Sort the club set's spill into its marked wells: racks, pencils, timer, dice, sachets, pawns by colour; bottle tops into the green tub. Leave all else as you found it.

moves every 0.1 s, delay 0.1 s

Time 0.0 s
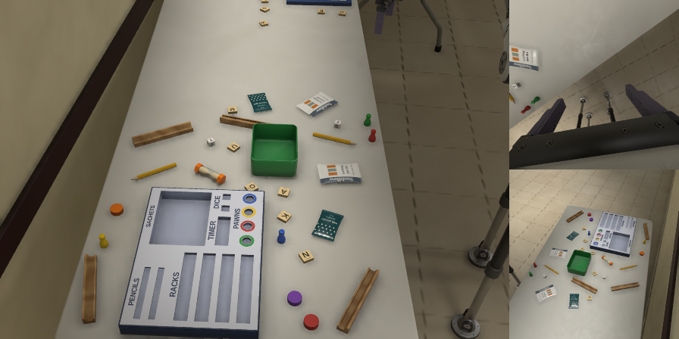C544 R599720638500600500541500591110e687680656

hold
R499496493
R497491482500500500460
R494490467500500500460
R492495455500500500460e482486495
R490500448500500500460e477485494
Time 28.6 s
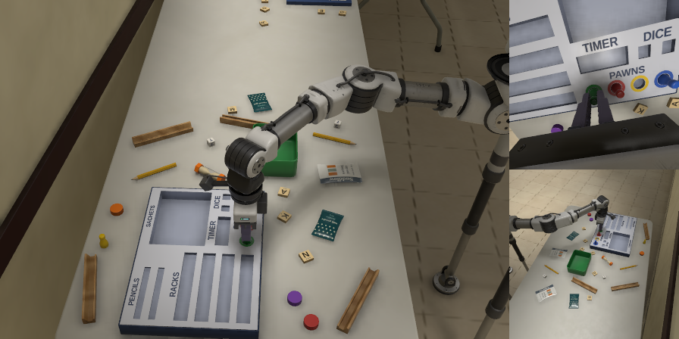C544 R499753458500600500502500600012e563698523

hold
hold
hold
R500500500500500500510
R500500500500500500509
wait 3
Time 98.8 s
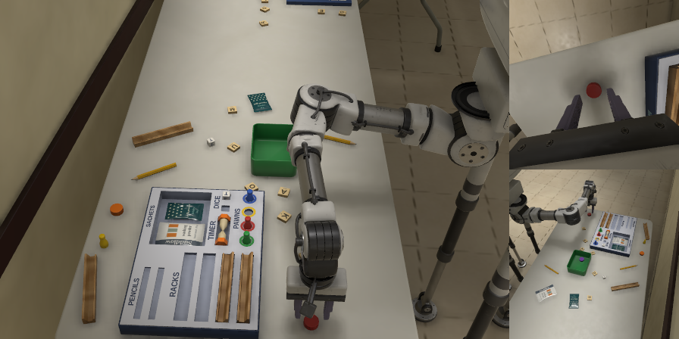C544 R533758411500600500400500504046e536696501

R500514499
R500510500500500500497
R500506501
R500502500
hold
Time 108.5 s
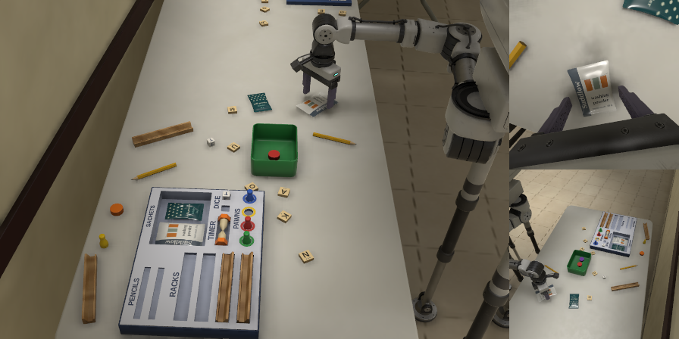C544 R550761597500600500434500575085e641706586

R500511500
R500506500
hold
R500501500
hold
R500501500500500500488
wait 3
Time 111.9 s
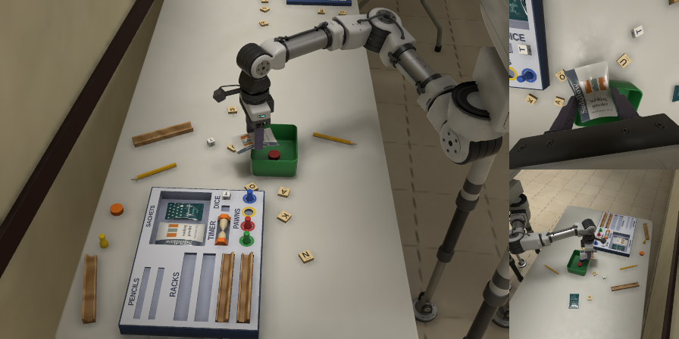C544 R502742527500600500472500596060e580689573

R467500454500508501500e460497468
R467500454500508500497e460498464
R467501454500508500500e462500462
R467502455500508501500e463503460
R467502454500508501496e466504458
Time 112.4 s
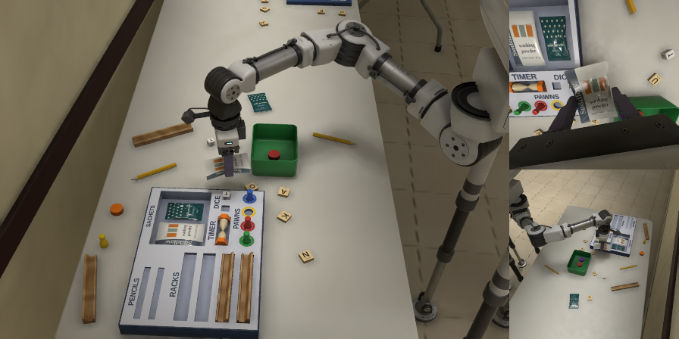C544 R485743504501600500486500599063e560688556

R467504454500508501509e468505455
R467505454500508501500e469506451
R467506455500507501500e473509450
R469509457500506500500e476509447
R472512461500505500500
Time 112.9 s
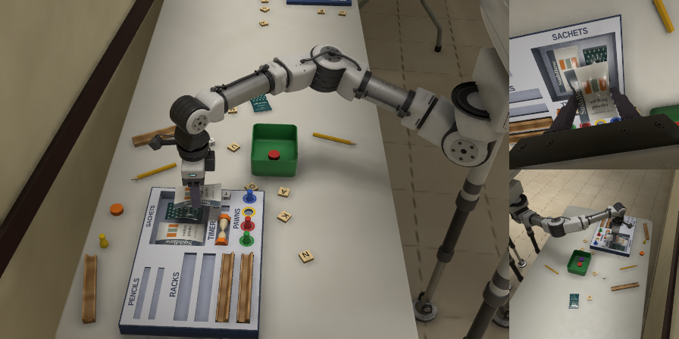C544 R469744480500600500500500600062e544691531

R480515473
R489517486
R495512497
hold
R500501500
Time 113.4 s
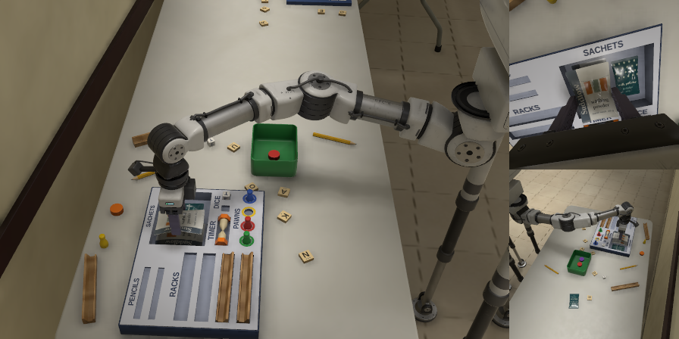C544 R461751468500600500504500600062e538697515

hold
hold
hold
R500508500
R500517500
R501522501
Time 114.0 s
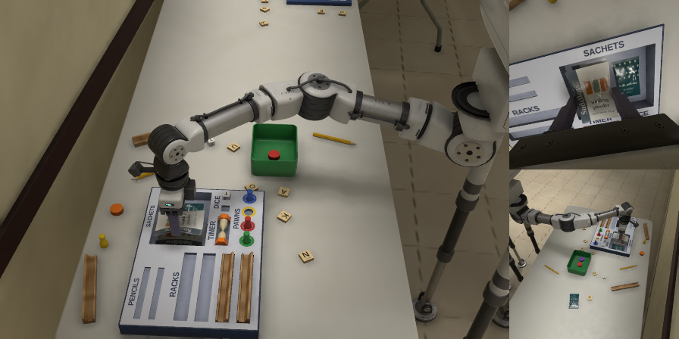C544 R461752468500600500504500600062e538697516

R500520501
R500515500
R500509500
hold
hold
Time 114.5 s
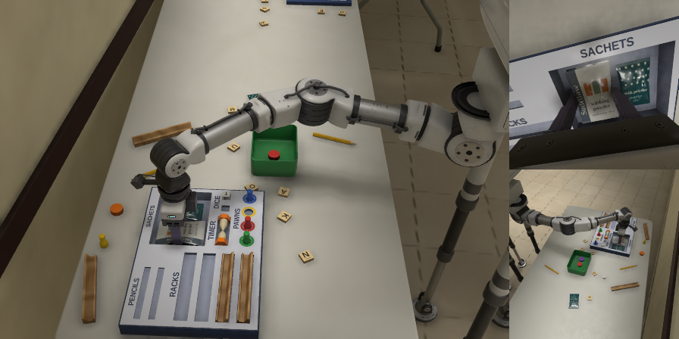C544 R461761468500600500504500600063e537702517

hold
R500500500500500500510
hold
hold
hold
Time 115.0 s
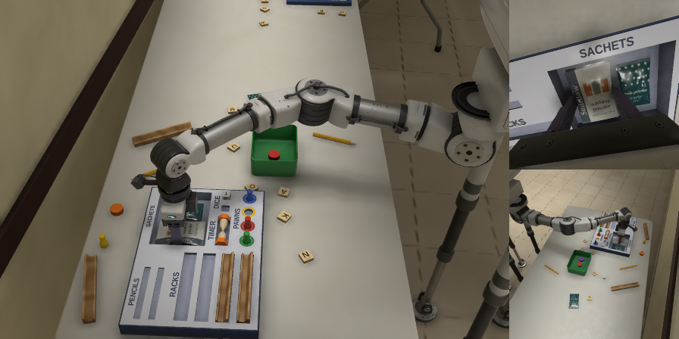C544 R461761468500600500504500600072e537702517

hold
hold
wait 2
R500486501e503490501
R501473506500499500460e503484503
R504471524500496500460e509482519
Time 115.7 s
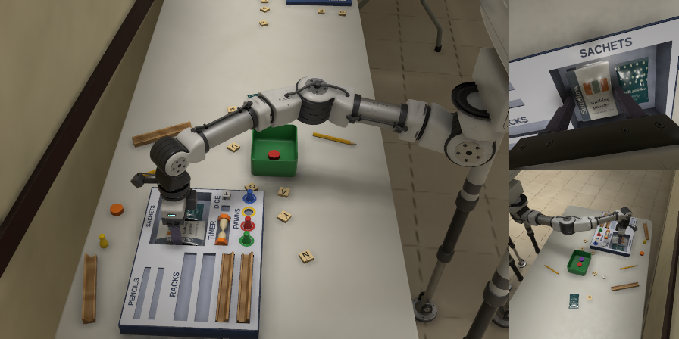C544 R461758468500600500504500600073e537701517

R508482543500492500460
R509490555500489500463
R509494556500488500500
R509497556500488500500e518497539
R510499557500488500500e518496536
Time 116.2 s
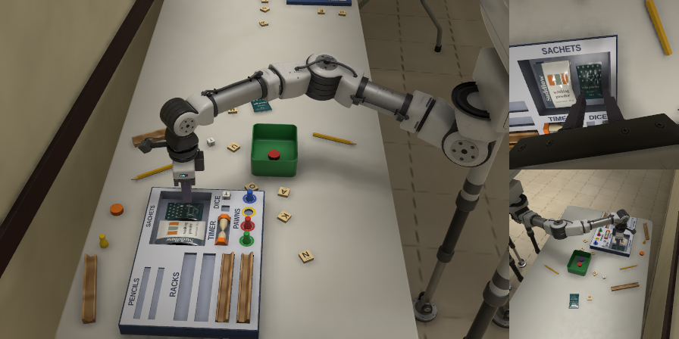C544 R464750491499600500488500599032e543696533

R510499557500488499500e520497533
R510500557500489499500e520501531
R509501556500489500500e520502529
R510502556500488500500e520502527
R509503556500488500500e519503524
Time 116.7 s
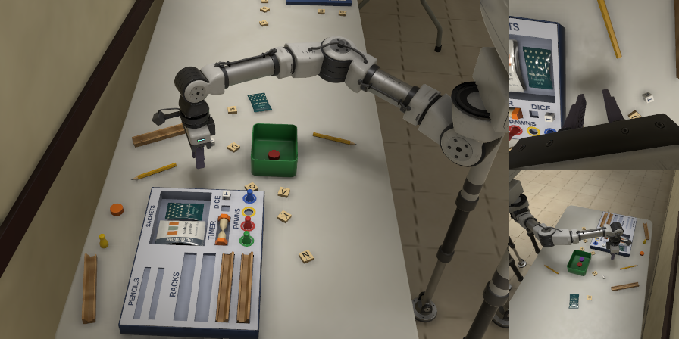C544 R469750520499600500468500595032e553695550

R509504556500489500500e518504522
R509507554500489500500e517506520
R509509549500490500500e515507517
R506512536500493500500e509507511
R504513523
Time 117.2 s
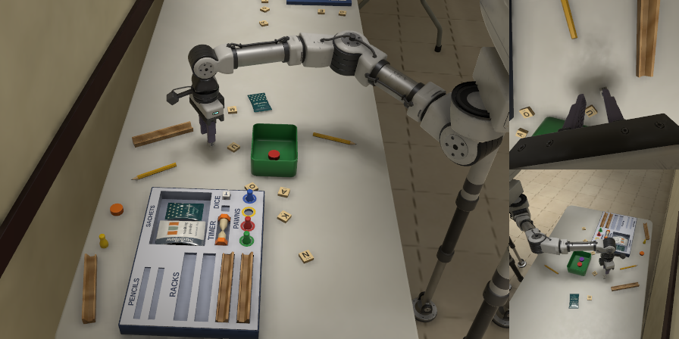C544 R473754547500600499450500587032e562698561

R502509510
R501504504
hold
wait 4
R500500499
hold
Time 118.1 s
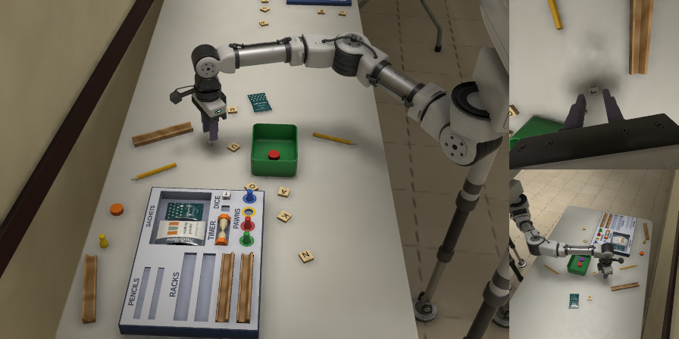C544 R474757551500600500449500586032e564700563

hold
hold
R500507500
R500513499500501500500
R500516499
R500513500
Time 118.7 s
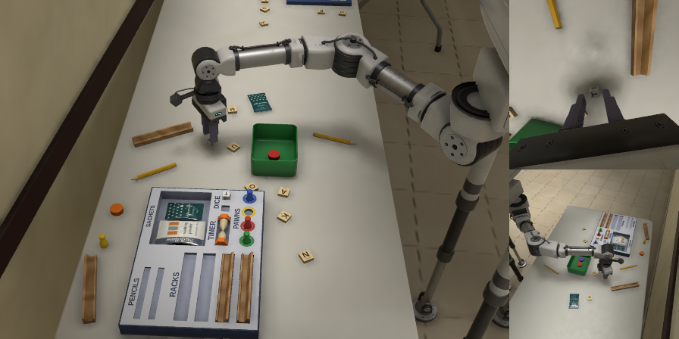C544 R473759551500600500449500586032e564701563

R500508500
R500504500
R500501500
hold
R500500500500500500468
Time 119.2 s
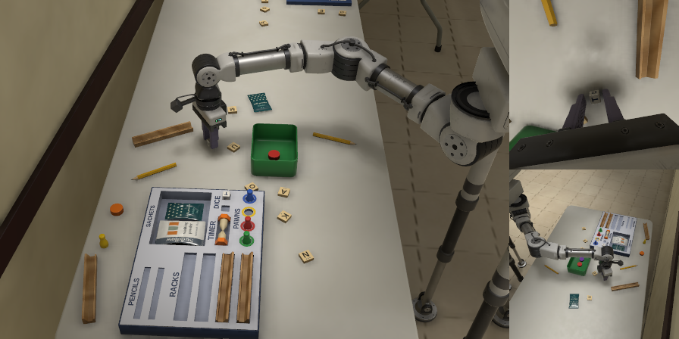C544 R474763551500600500450500587032e564703564

hold
hold
hold
hold
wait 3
R500487497500501500500
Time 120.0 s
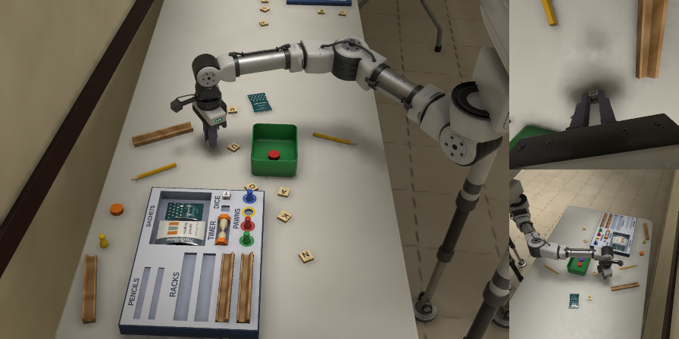C544 R474763551500600500450500587017e564703564

R501474492500503500500e499483497
R504468476500507500500
R507473461500511499500
R509481451500513499500
R509486448500513500500e496487493
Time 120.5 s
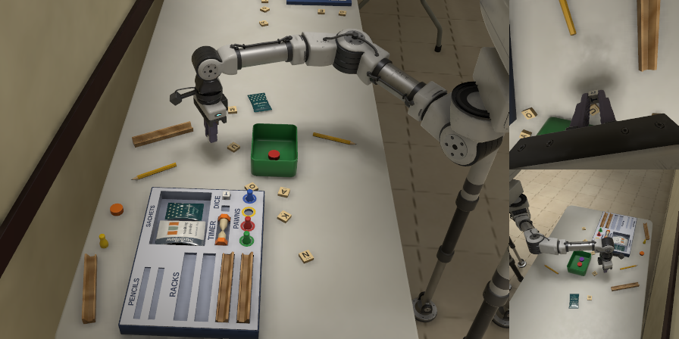C544 R475752542500600500458500591017e564697562

R510491446500513500500e494488491
R510493445500513500500e492490489
R510496445500513500500e489493487
R509497446500513500500e488493485
R509499445499513500500e486495483
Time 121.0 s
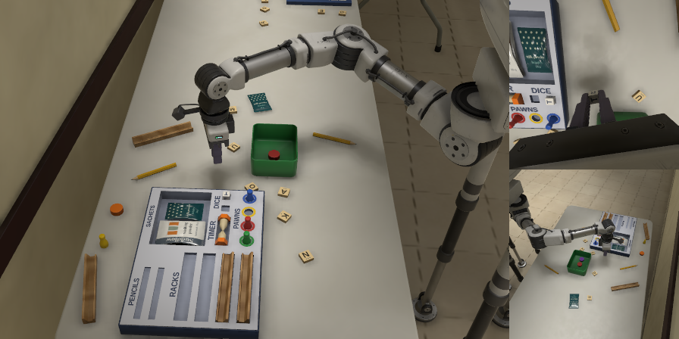C544 R480748515500600501480499598017e561691558

R509501445499513500500e485496481
R509505448499512500500e486496481
R508507453500511500500
R506512467500507500500
R503513481
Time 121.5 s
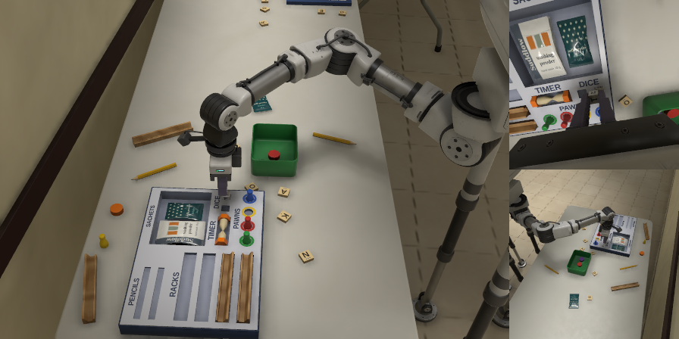C544 R485749488499600500502500600017e554689548

R501510493
hold
hold
R500500500
hold
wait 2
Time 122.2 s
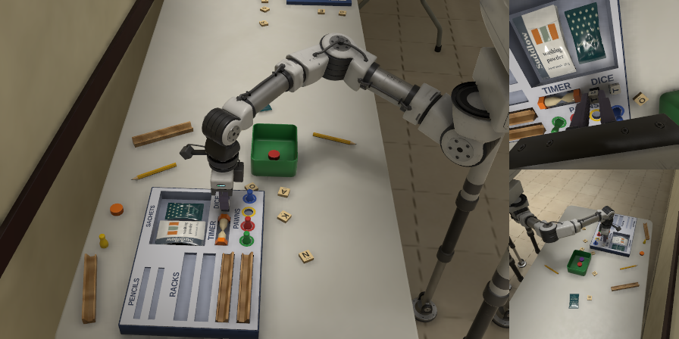C544 R486752483500600500504500600017e552691546

R500502501
R500504501
R500506501
R500505500
R500505500
R500506500
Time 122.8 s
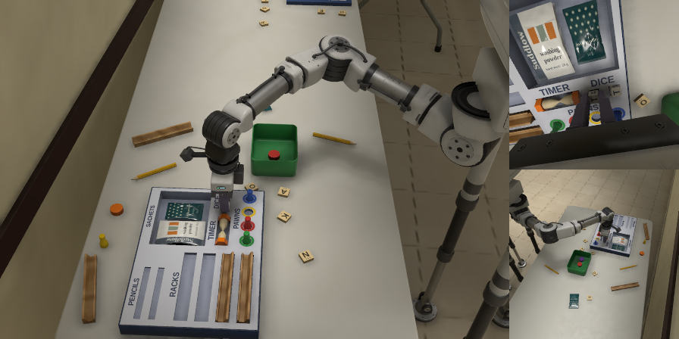C544 R486754483500600500504500600017e552692547

hold
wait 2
R500502500
R500498500
R500497500
hold
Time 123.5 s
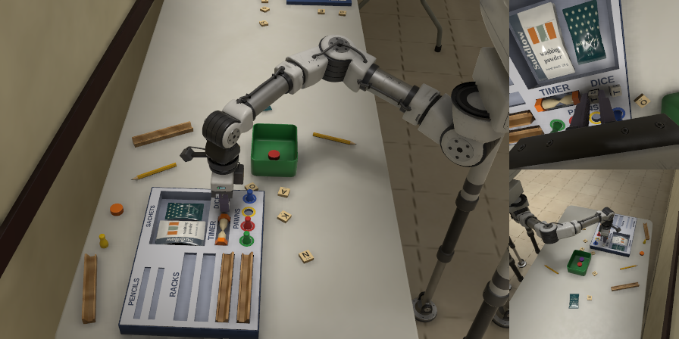C544 R486754483500600500504500600017e552692547

R500500501
R500502501
R500505500
R500506500
hold
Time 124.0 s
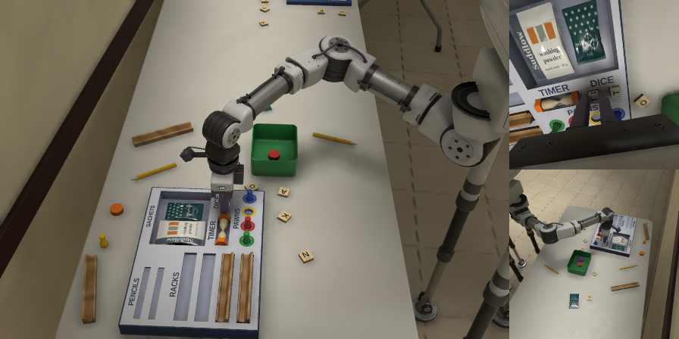C544 R486755483499600500504500600017e552692547

R500502500
hold
hold
R500500500500500500510
R500500500500500500507
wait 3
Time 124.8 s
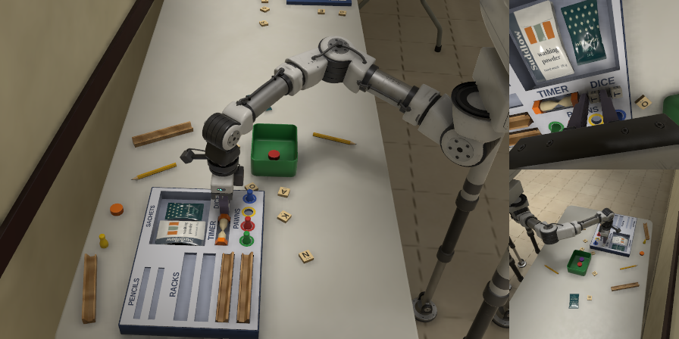C544 R486756483499600500504500600027e551693547

hold
hold
hold
hold
hold
R502487503e504491502
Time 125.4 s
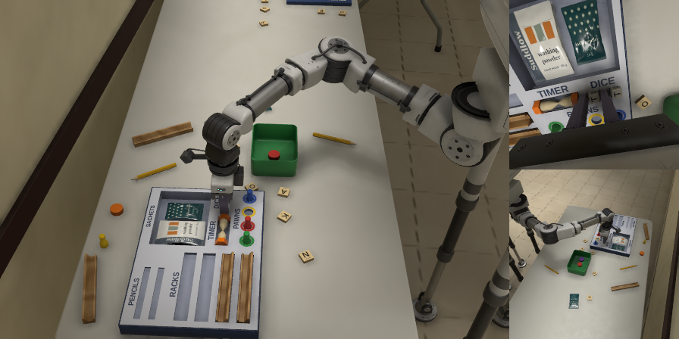C544 R486756483499600500504500600024e551693547

R507475507e509484506
R519473519500502500503e519482518
R531482529500504500500e529486530
R538491537500505500500e537489537
R540495538500505499500e541492537
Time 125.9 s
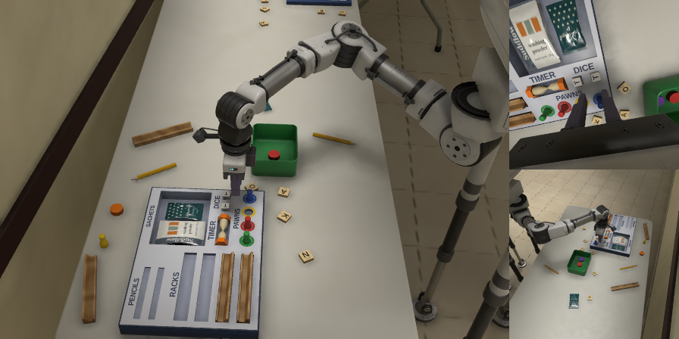C544 R495747492499600500507500600027e559687554

R540498539500505499500e542494534
R540499539500505499500e545495532
R540500539500505500500e547497530
R540501538500505500500e549500528
R540502538500505499500e551500525
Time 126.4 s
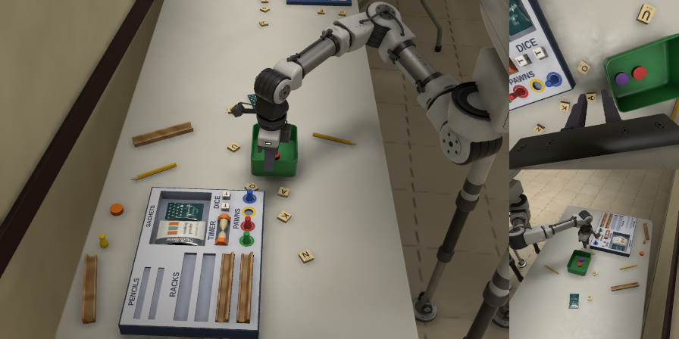C544 R515746512499600500516500599027e581684571

R540503538500505499500e552501521
R540503539500505499500e554502518
R540504539500505499500e555503515
R540504538500505499500e556504512
R540506538500505500500e557506508
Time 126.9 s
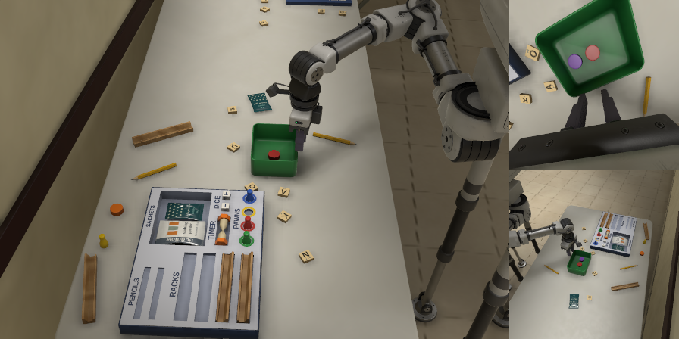C544 R535747532500600500525500597027e608684582

R540507538500505500500e558508504
R539508538500505500500e556509500
R537510536500505499500e552510498
R533513532500504499500e545510496
R523516522
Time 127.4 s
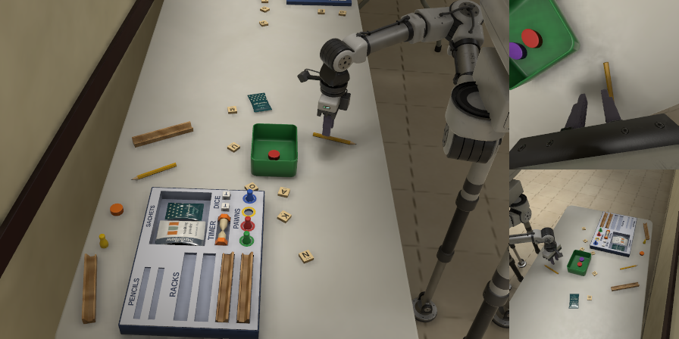C544 R554751551500600500533501594027e637689584

R513517513
R506511505
hold
hold
hold
hold
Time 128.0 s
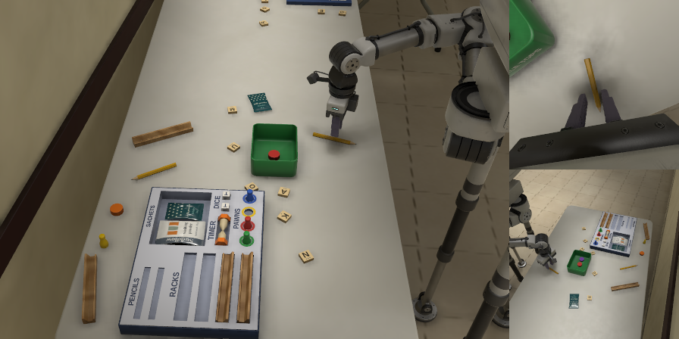C544 R559757556500600500534500594027e646693583

R500508501500501500500
R500516501
R499519501
R499515500
R500510500
